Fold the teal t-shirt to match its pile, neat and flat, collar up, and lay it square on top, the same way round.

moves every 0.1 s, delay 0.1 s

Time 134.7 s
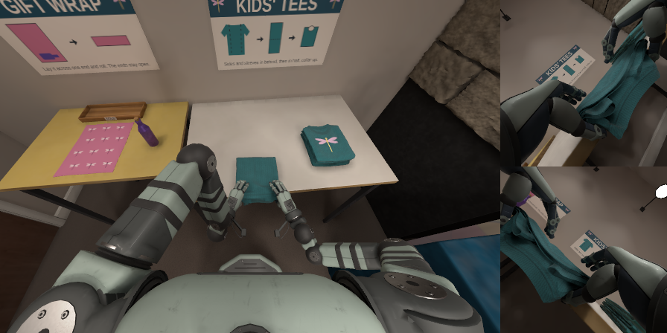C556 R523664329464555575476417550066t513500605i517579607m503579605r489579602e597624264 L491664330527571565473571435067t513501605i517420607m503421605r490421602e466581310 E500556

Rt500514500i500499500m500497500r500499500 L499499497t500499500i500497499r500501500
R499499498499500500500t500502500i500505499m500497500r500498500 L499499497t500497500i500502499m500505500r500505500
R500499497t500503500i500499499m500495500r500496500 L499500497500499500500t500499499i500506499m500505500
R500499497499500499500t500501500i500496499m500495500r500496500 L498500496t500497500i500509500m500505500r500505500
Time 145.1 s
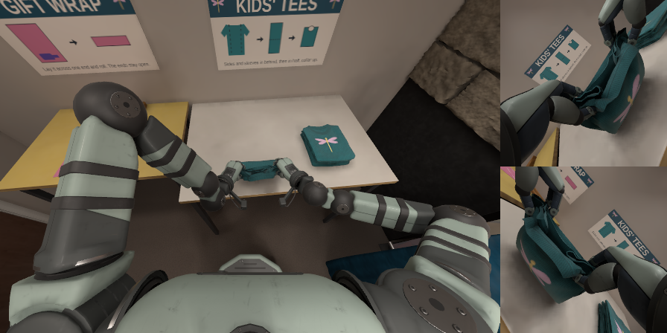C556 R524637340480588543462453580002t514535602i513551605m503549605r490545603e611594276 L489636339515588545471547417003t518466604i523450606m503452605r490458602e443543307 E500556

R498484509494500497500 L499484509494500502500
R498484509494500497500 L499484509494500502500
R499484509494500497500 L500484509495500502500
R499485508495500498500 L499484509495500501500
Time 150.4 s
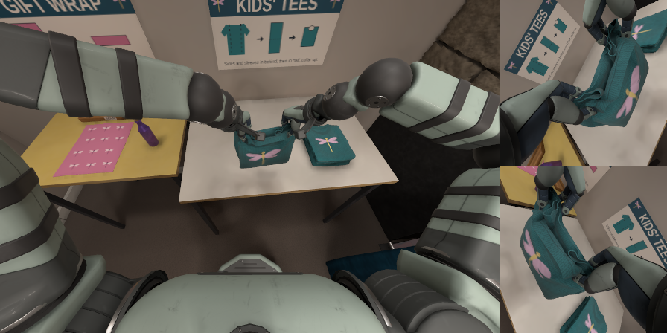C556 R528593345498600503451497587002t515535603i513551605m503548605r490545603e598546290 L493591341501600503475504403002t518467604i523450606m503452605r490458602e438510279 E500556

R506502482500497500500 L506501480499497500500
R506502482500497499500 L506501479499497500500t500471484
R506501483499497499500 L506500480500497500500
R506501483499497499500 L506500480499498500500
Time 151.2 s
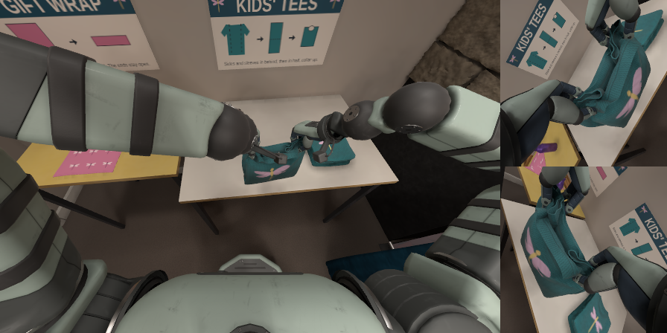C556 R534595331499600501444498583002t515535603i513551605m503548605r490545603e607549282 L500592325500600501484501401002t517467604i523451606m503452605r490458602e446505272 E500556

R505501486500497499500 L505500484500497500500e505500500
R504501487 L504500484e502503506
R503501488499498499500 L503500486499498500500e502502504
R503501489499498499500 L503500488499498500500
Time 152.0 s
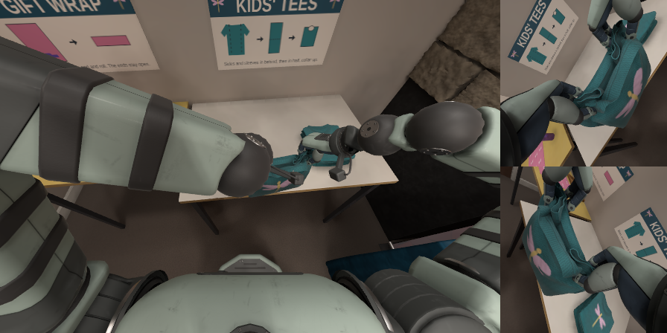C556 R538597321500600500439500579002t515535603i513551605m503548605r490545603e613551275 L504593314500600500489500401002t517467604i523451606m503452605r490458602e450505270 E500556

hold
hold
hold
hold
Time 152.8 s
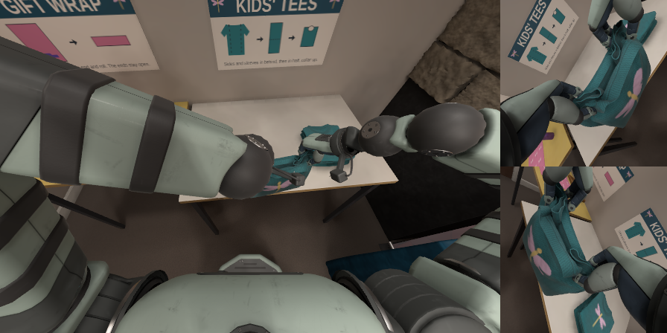C556 R538597321500600500438500579002t515535603i513551605m503548605r490545603e613551275 L504593314500600500490500401002t517467604i523451606m503452605r490458602e450505271 E500556

B524476493
B530469490
B536463488
B541459486
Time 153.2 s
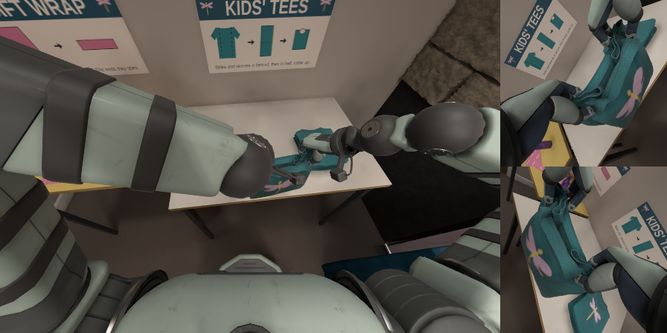C556 R539597322500600500438500579002t515535603i513551605m503548605r490545603e614551275 L505593315501600500489500401002t517467604i523451606m503452605r490458602e451505271 E500556

B544455485
B546453484
B547453484
B547453484
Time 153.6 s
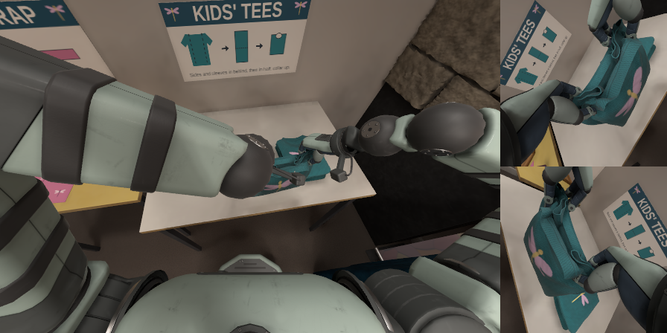C556 R538597321500600500438500579002t515535603i513551605m503548605r490545603e616551276 L504593314500600500490500401002t517467604i523451606m503452605r490458602e453505273 E500556

B544455485
B540458487
B536463488
B531469490
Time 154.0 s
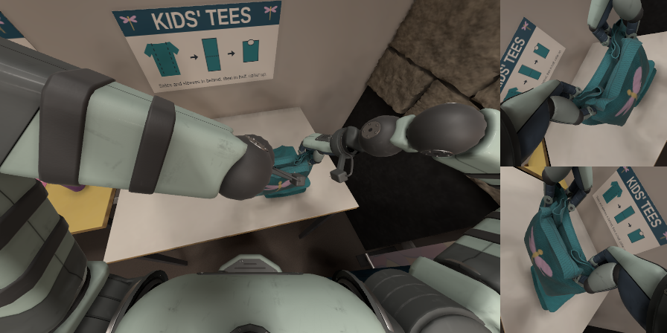C556 R538597321500600500438500579002t515535603i513551605m503548605r490545603e612551273 L504593314500600500490500401002t517467604i523451606m503452605r490458602e449504269 E500556

B524476492
B516484494
B509491497
hold
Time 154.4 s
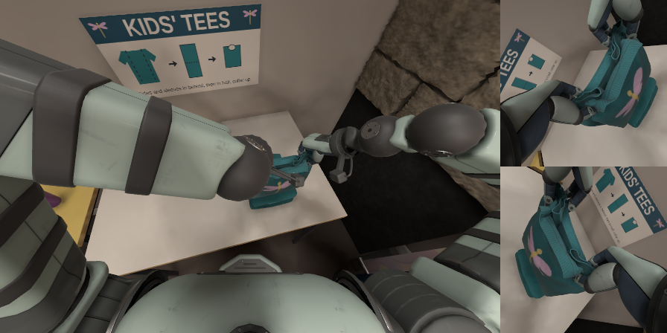C556 R538597320500600500438500579002t515535603i513551605m503548605r490545603e611551273 L503593313500600500490500401002t517467604i523451606m503452605r490458602e448504269 E500556

hold
hold
hold
hold
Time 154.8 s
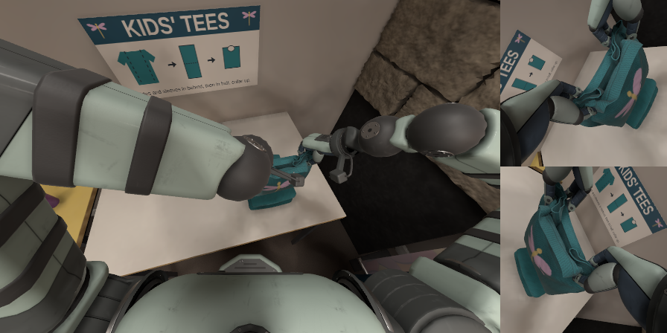C556 R538597321500600500438500579002t515535603i513551605m503548605r490545603e613551275 L504593314500600500490500401002t517467604i523451606m503452605r490458602e450504270 E500556

hold
R499499499
hold
hold
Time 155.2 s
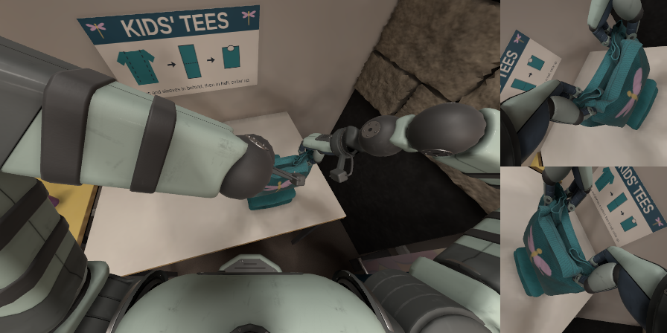C556 R538597321500600500438500579002t515535603i513551605m503548605r490545603e612551274 L504593314500600500490500401002t517467604i523451606m503452605r490458602e450504270 E500556

hold
hold
hold
hold
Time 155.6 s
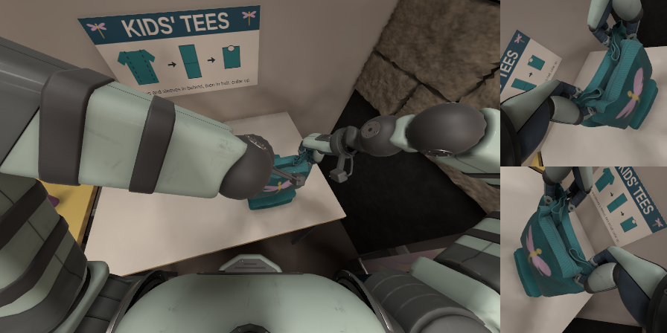C556 R538597321500600500438500579002t515535603i513551605m503548605r490545603e613551275 L504593314500600500490500401002t517467604i523451606m503452605r490458602e450504270 E500556

hold
hold
hold
hold
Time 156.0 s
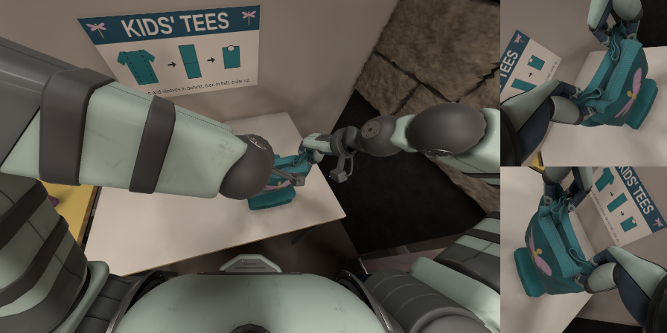C556 R538597321500600500438500579002t515535603i513551605m503548605r490545603e613551274 L504593314500600500490500401002t517467604i523451606m503452605r490458602e450504270 E500556

hold
hold
hold
hold
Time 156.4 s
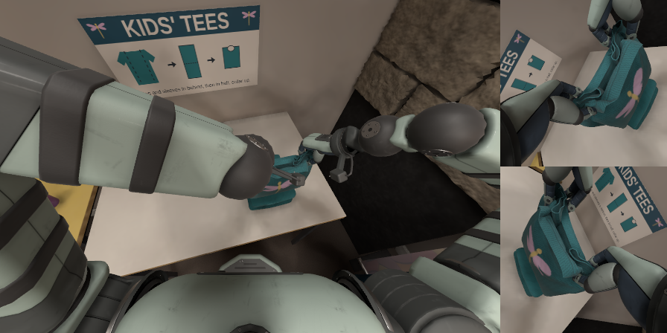C556 R538597321500600500438500579002t515535603i513551605m503548605r490545603e613551274 L504593314500600500490500401002t517467604i523451606m503452605r490458602e450504270 E500556

hold
hold
hold
hold
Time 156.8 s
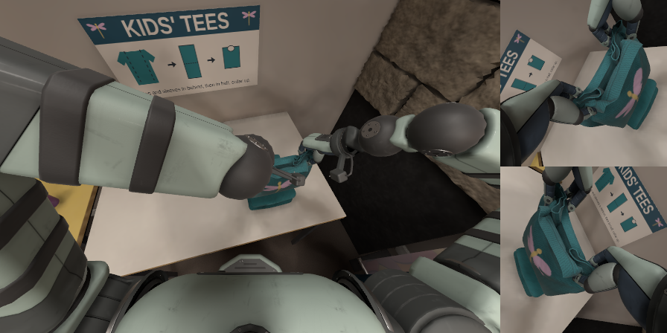C556 R538597321500600500438500579002t515535603i513551605m503548605r490545603e613551274 L504593314500600500490500401002t517467604i523451606m503452605r490458602e450504270 E500556

hold
hold
hold
hold
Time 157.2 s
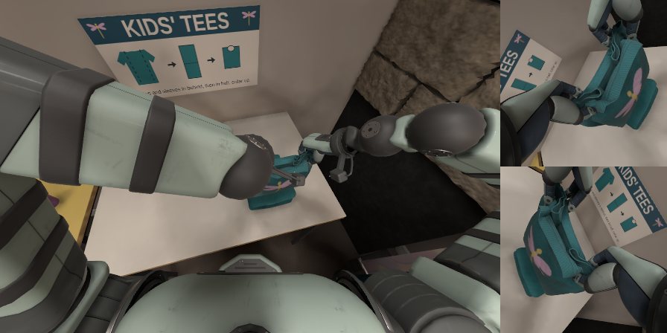C556 R538597321500600500438500579002t515535603i513551605m503548605r490545603e613551274 L504593314500600500490500401002t517467604i523451606m503452605r490458602e450504270 E500556

R499502499 L499502499
R500505499 L500505499
R501508499 L500508499
R501509499 L500509499
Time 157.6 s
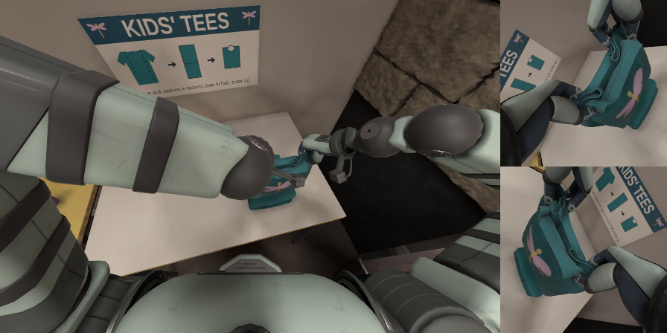C556 R538598321500600500438500579002t515535603i513551605m503548605r490545603e613551275 L505594314500600500490500401002t517467604i523451606m503452605r490458602e451505271 E500556

R501509499 L500510499
R501509500 L500510499
R500510500 L500511499
R500511499 L500511499
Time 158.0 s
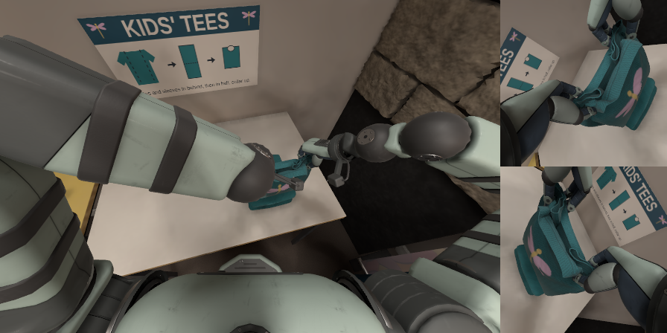C556 R539602321500600500438500579002t515535603i513551605m503548605r490545603e614554274 L505598314500600500490500401002t517467604i523451606m503452605r490458602e453506273 E500556

R500511499 L499511500
R500510501 L498511500499500500500
R499510503499500499500 L498511503498500501500
R498510506498500498500 L497510507498500501500
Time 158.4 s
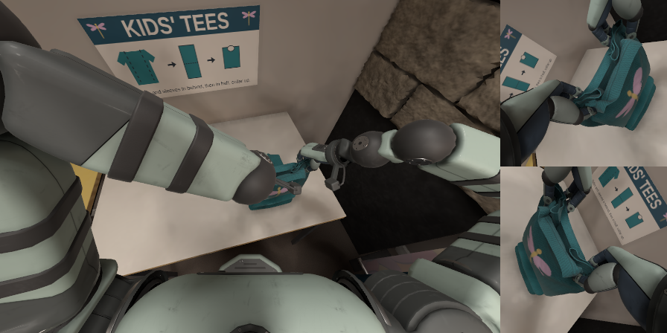C556 R539607322500600500438500579002t515535603i513551605m503548605r490545603e614556274 L505604315500600499490499401002t517467604i523451606m503452605r490458602e456508276 E500556

R496510509498500498500 L495510511497500500500
R495510511498500498500 L495510513497500500500
R495509512498500498500 L495510512497500500500
R496508512498500498500 L495509512497500500500
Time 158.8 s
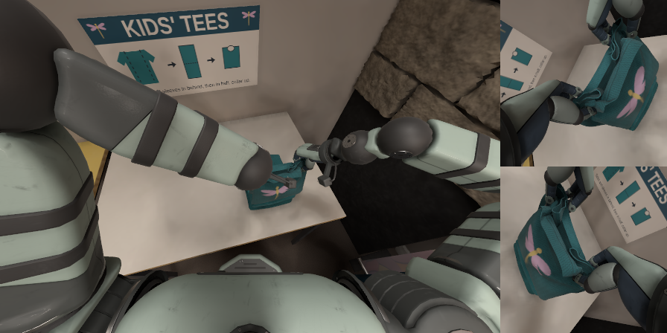C556 R538612325502600497438504579002t515535603i513551605m503548605r490545603e612556279 L504608319499600495490495401002t517467604i523451606m503452605r490458602e456511281 E500556

R496508511498500498500 L496509512498500500500
R496508511498500498500 L496509512498500500500
R495508512498501498500 L495509512497500500500
R495508513498501498500 L495509512497500500500
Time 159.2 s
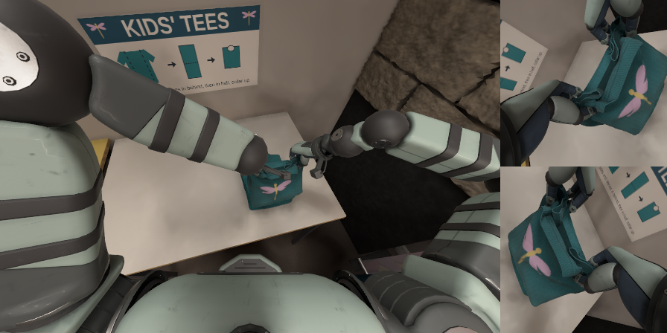C556 R537616331505600493438508578002t515535603i513551605m503548605r490545603e608556284 L503613325499600491490491401002t517467604i523451606m503452605r490458602e455515286 E500556

R495508513498500498500 L495508513498500500500
R496508512498500498500e489505513 L495508513498500501500
R496508511498500498500 L496509511497500501500
R496508510498500498500 L496509511497500500500
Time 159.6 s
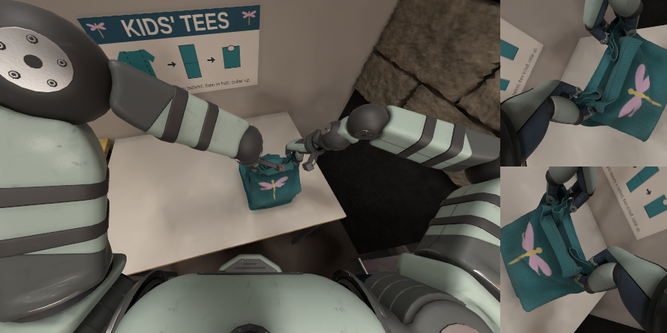C556 R536619336507599490439512578002t515535603i513551605m503548605r490545603e603557289 L501616330499599488490488401002t517467604i523451606m503452605r490458602e454518290 E500556

R496508510498500498500 L496509511497500500500
R496508510498500498500 L495509511498500500500
R496508510498500498500 L496509509498501500500
R497508509498500498500 L496509509498500500500
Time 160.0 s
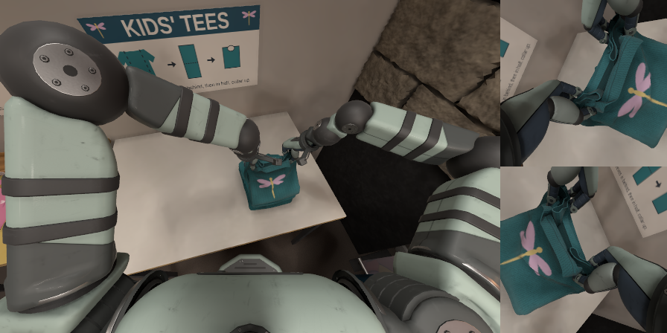C556 R534623341510599487439516578002t515535603i513551605m503548605r490545603e599558294 L500620335498599483490483402002t517467604i523451606m503452605r490458602e454522294 E500556

R497508508 L496508509498500500500
R497507507499500499500 L496508508498500500500
R497507507499500498500 L497507507498500500500
R497506507498500498500 L497507507498500500500
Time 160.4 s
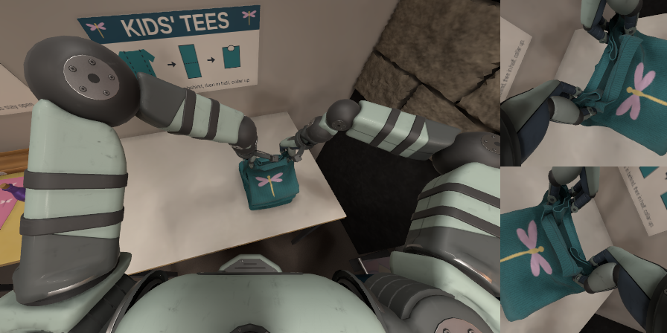C556 R533627345512598484439520577002t515535603i513551605m503548605r490545603e595559297 L499625340498598480490480403002t517467604i523451606m503453605r490458602e453526297 E500556

R497506506 L497506506498500501500
R498505505499500499500 L497505505
R498504504 L498505504499500500500
R498503503499500499500 L498504503
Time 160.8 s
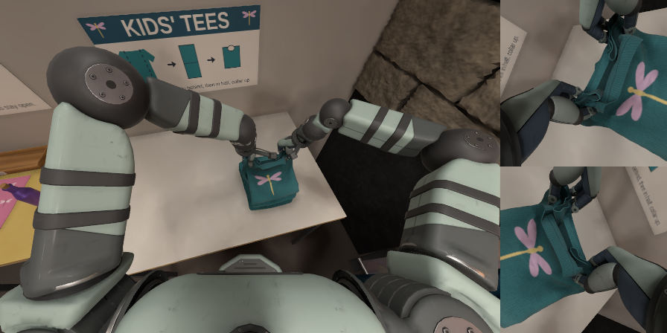C556 R533630348514597482440523576002t515535603i513551605m503548605r490545603e592559299 L498628343497597477490477403002t517467604i523451606m503453605r490458602e454529298 E500556

R499502501 L498502501499500500500
L498500500
hold
hold
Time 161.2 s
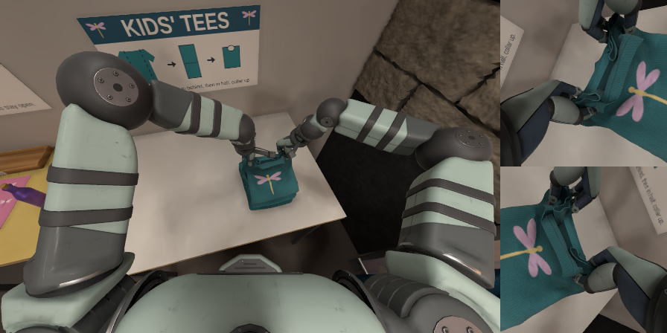C556 R532631349515597481440524576002t515535603i513551605m503548605r490545603e591560300 L498629344497597476490476404002t517467604i523451606m503453605r490458602e454530299 E500556

R499499499
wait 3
R499501501500500499500 L498501501
R498503503499500499500 L498503503499500500500
R498505505498500498500 L497505505498500500500
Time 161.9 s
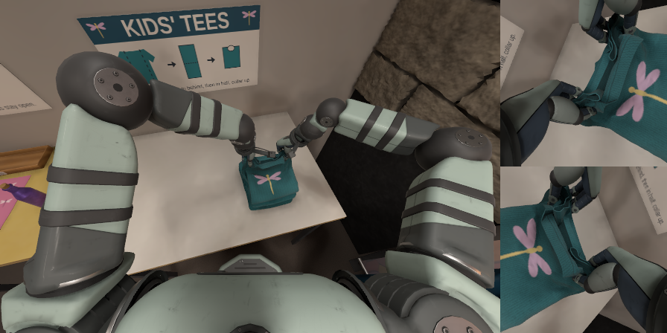C556 R532631350515597481440524576002t515535603i513551605m503548605r490545603e590560301 L498629344497597476490476404002t517467604i523451606m503453605r490458602e454530300 E500556

R498506506 L497506506497501500500
R497507507498500498500 L497507507497500500500
R497507508498501498500 L497508508497500501500
R496508508498500498500 L496508509497500501500
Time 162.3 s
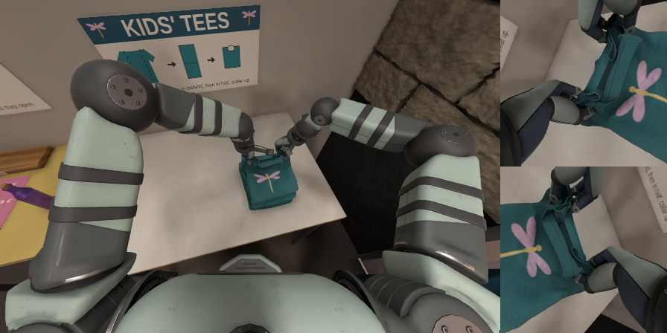C556 R531634352517596478440528575002t515535603i513551605m503548605r490545603e586561303 L497632347497596472490472405002t517467604i523451606m503453605r490458602e454534302 E500556

R496509508498500498500 L496509509497500500500
R497509509497500497500 L496509509497500500500
R497509510497500497500 L496510509497500500500
R496510510497500497500 L497510509497500500500
